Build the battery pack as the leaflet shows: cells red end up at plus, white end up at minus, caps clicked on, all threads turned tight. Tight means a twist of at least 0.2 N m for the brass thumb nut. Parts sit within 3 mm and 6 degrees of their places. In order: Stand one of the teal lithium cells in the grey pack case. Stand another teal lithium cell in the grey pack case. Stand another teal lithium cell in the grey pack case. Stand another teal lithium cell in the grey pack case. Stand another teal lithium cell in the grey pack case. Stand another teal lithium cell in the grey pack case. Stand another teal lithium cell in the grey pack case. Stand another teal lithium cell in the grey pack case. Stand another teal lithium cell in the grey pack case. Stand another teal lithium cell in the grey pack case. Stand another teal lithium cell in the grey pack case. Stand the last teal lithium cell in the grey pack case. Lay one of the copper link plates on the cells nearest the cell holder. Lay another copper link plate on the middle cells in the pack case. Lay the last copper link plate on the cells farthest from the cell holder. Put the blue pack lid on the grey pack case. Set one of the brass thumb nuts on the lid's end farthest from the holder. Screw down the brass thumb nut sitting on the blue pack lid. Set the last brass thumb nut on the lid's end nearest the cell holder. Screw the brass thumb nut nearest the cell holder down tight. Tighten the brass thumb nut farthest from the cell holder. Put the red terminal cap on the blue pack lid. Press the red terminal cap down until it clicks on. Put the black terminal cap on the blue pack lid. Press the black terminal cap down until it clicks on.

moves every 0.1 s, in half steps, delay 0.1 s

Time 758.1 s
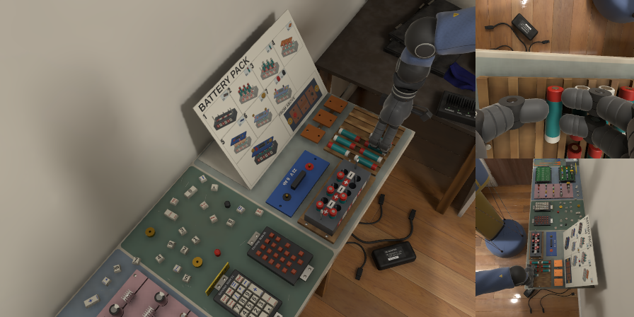C557 R581768433490598486442482420011t500482658i515516659m485516659e678632406

hold
R499498497
R499496497
R499492497i500496499
R499470497500500500500
R497444495496502499500
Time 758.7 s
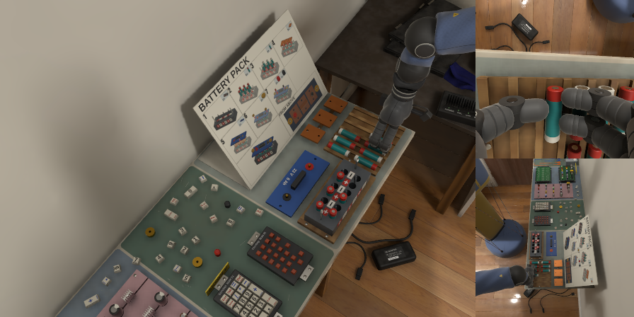C557 R581768433490598486442483420011t500482658i515516660m485516659e678631406

R493438489484512499500
R487450481470522497500
R482462477456532494500
R479472472445540495500e455528511
R476476469440542496500e453536510
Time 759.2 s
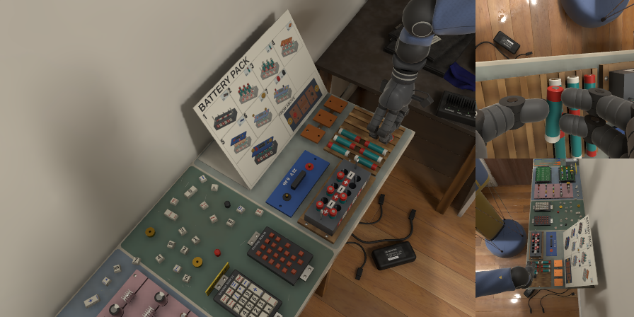C557 R578754429488592463427466440011t500482658i515516660m485516660e673631407

R479476468441542494500e453532510
R479478466441544494500e460524508
R479482466441544494500i500495498e470534507
R479486466440544496500e491560501
R482490463439544495500e513574494
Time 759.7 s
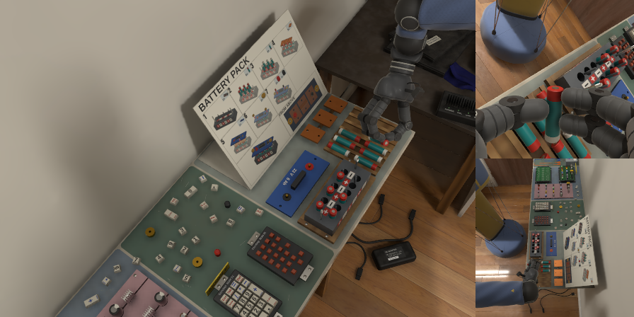C557 R573749421472566431412454492011t500482658i515516660m485516660e668637408

R482490465440544496500e535578488
R482496463442542496500e560584475
R484498465451538497500e576588467
R489498469459532497500e575590461
R490496474463528499500e571586456
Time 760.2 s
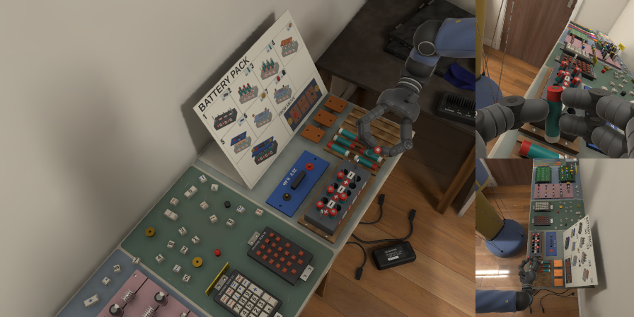C557 R567746411443526422418472550011t500482659i515516660m485516660e685662401

R489498475465528499500e572588452
R488500477467526498500e566588445
R490500478469526498500e564582443
R490502478473524500500e558576443
R492506480479518500500
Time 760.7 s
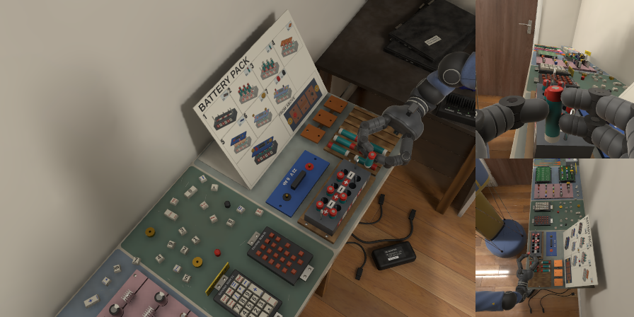C557 R564745405427506432432493573011t500482659i515516660m485516660e703682387

R490508484485512500500
R494506494492508499500
R499500497497504501500
hold
hold
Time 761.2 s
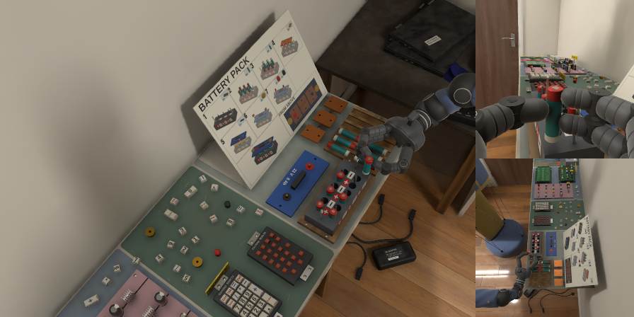C557 R562747404422500437437500578011t500482659i515516660m485516660e706689382

R497504497
R497510497
R497508497
R499504497
R499502496
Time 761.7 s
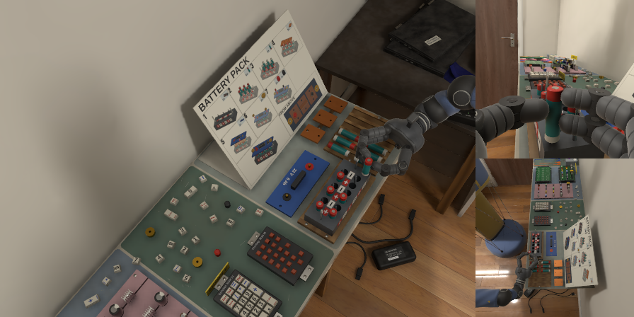C557 R562748404422500437437500578011t500482659i515516660m485516660e706690382

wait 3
Rt500503498i500497498m500498499
Rt500499500i500499500m500499500
Rt500498500i500502500m500502500
Rt500497500i500503500m500503500
Rt500495500i500506500m500506500
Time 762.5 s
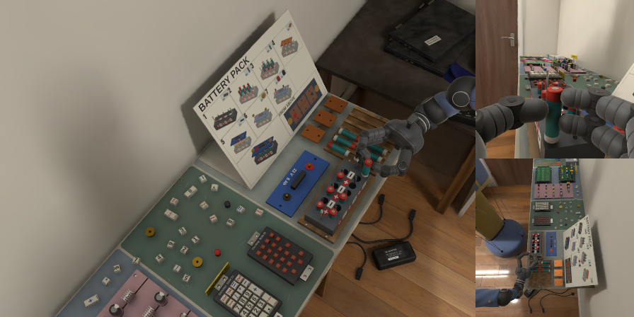C557 R562749403422500437437500578013t500481659i515516660m485516660e705690382

Ri500505500
hold
hold
hold
hold
R502496501504496499500
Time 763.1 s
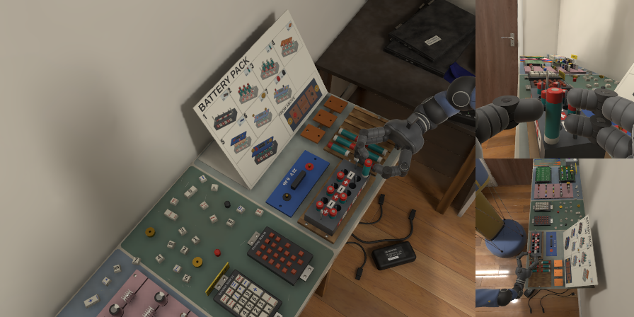C557 R562749403422500437437500578022t500477658i515522660m485521660e705690382

R506492506513490500500
R505488510521484500500
R499488508527480500500e444432556
R498488508532476500500e431430558
R496488505534472498500e420422559
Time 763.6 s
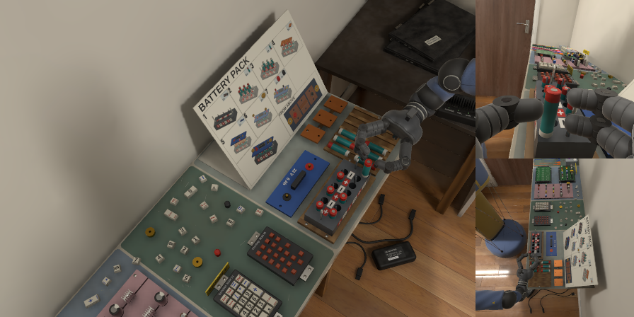C557 R563748406432513428427485567023t500477658i515522660m485521660e695676393

R494486504540468500500e410416557
R495486503544466501500e409418555
R494484500546464500500e413412548
R492482498549460499500e418402539
R491482495551458499500e424396534
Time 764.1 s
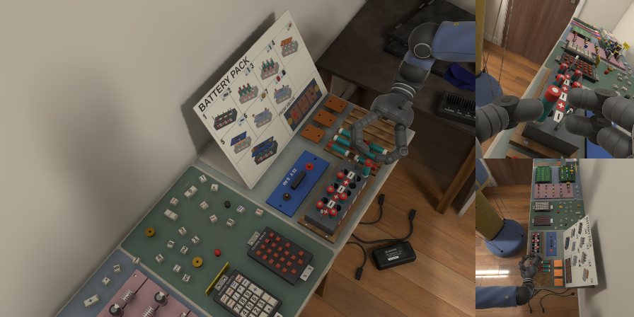C557 R563746407452539421414465536023t500477658i515522660m485521660e680659403

R492484493555456499500
R493484489559454500500
R492488485561454501500
R494490486561454501500
R495494484561454501500
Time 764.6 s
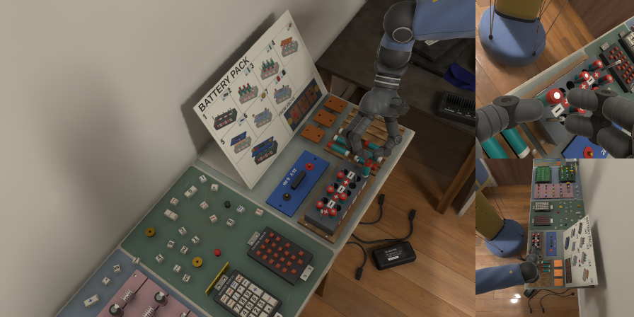C557 R562744405483580442413461471023t500477658i515522660m485522660e667629408

R495496484559454500500e483448501
R497500484556456501500e490458499
R498504487552460502500e488460498
R500508487546468502500e490474499
R499512489535476501500
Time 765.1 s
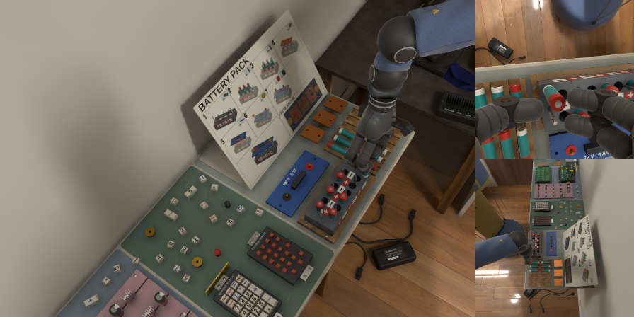C557 R562746404496598481433483428023t500477658i515522660m485522660e665618408

R499514491521484500500
R499514496511492499500
hold
R499500497
hold
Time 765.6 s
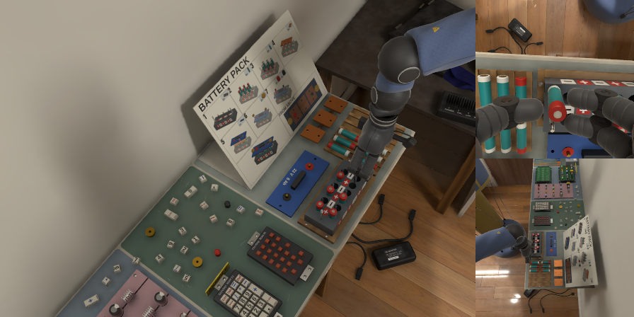C557 R562749403497600495441494420023t500477658i515522660m485522660e662617408

hold
Rt500506500i500495500m500496500
hold
Rt500506500i500495500m500496500
Ri500495500m500496500
Rt500503500i500495500m500496500
Rt500503500i500495500m500496500
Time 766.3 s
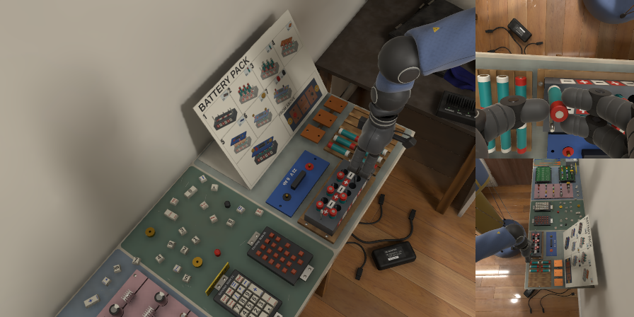C557 R562749403497600495441494420010t500483659i515515660m485516660e662617408

Rt500498500i500501500m500496501
Rt500500499i500499499m500500501
Rt500502498i500498499m500499499
Rt500505497i500496498m500499498
Rt500504498m500498498
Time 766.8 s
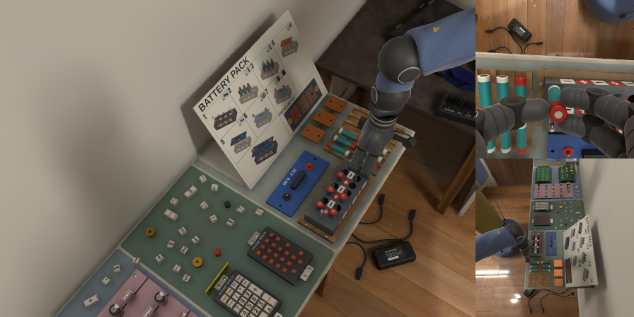C557 R562749403497600495441494420008t500484658i515514660m485514660e662617408

R499494497t500504499i500497499m500497499
R499486496m500497499
R499466496
R499448497i500497499
R496440494500508500500m500496498e513466494
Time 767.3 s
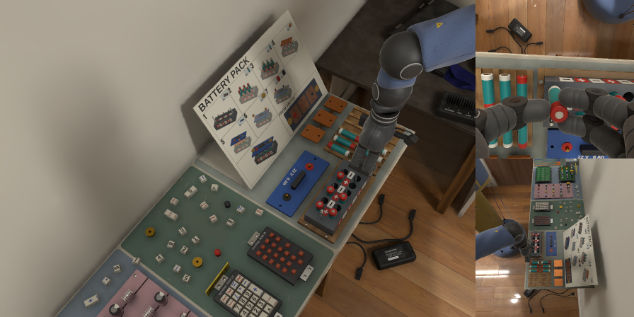C557 R562743403496600495441494420006t500485658i515513660m485514660e664614407

R493446489500518500500
R487466488500530500500t500504498i500496499
R482488484497544501500t500505497i500496498
R478498478497558501500i500495498m500495497
R476498476499564502500e492518504
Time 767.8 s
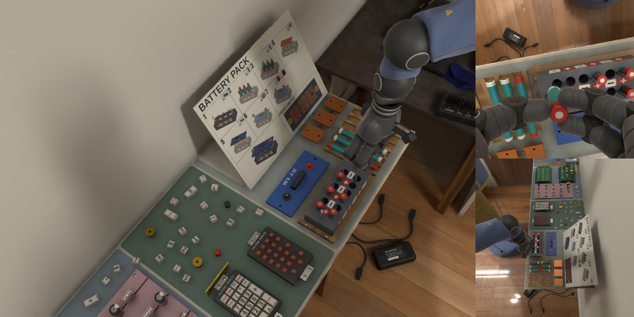C557 R559736400494600496417493445005t500485658i515512660m485514660e664612407

R477498474499562502500t500505498e492514504
R478500476499558502500m500495498e492516504
R483508480499548502500e491518503
R488518484499536502500e492528504
R492536491499520502500e494536504
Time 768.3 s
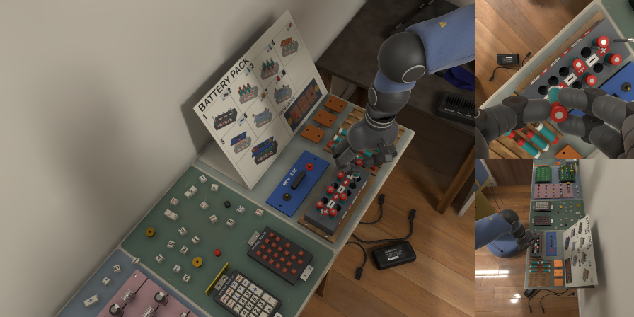C557 R554738395492600500401492491005t500485658i515512660m485514660e661616408

R497548495499508502500e497536503
R499542496i500497499
R499526497
R499510497t500504499m500496498
Rt500503499
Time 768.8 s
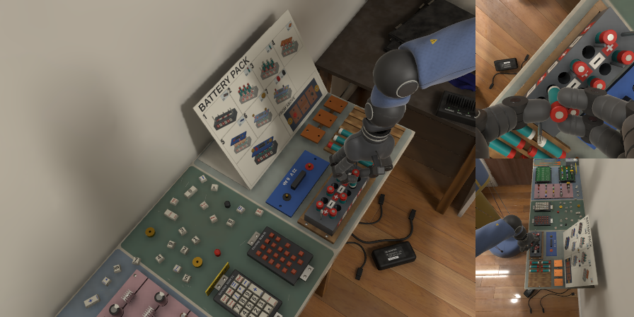C557 R553748394491600499401491495005t500485658i515512660m485514660e660623409

hold
hold
R500498500499500496500
R501500503498500493500
R499502502497500495500
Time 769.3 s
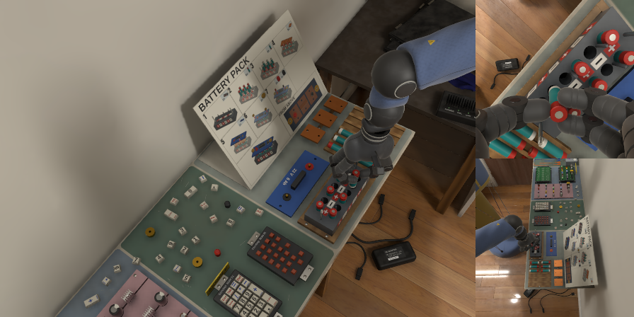C557 R554748395493600499400493495005t500485659i515512660m485514660e658622409

R499504497
R499504496
R499506497
R499512497
R499518497
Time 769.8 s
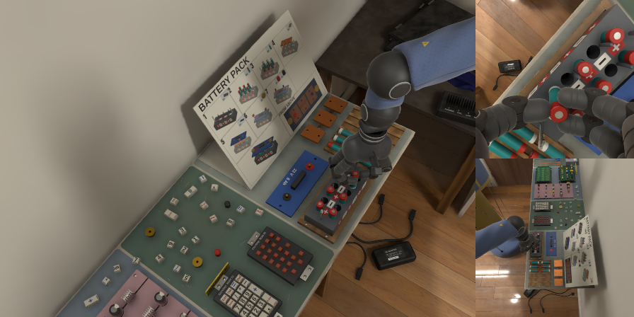C557 R554751395494600498400494495005t500485659i515512660m485514660e657624409

R499520497
R501518498
R501510498
hold
hold
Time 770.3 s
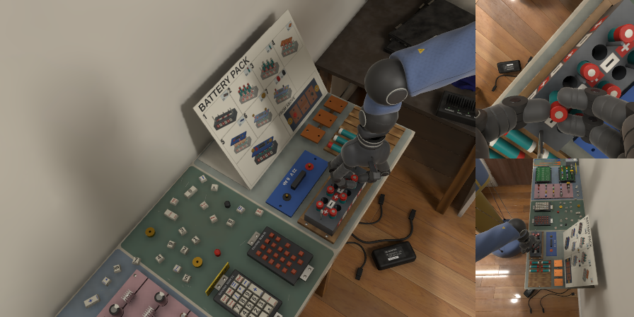C557 R554755395494600498400494495005t500485659i515512660m485514660e657627409

Rt500503499i500498499m500497498
Rt500501500i500499500m500499500
Rt500499500i500501500m500501500
Rt500498500i500502500m500502500
Rt500497500i500504500m500503500
Rt500496500i500505500m500504500
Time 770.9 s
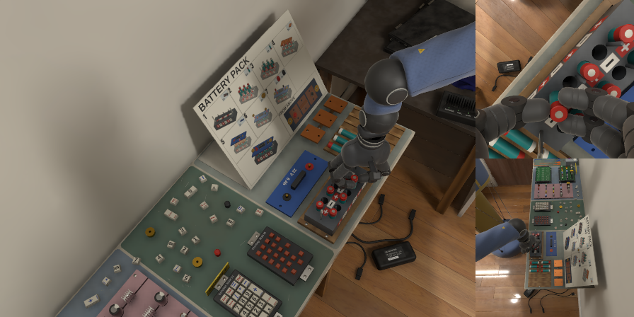C557 R554755395494600498400494495009t500483659i515514660m485515660e657627409

Rt500495500i500507500m500506500
Rm500503500
Ri500503500
hold
R499494497
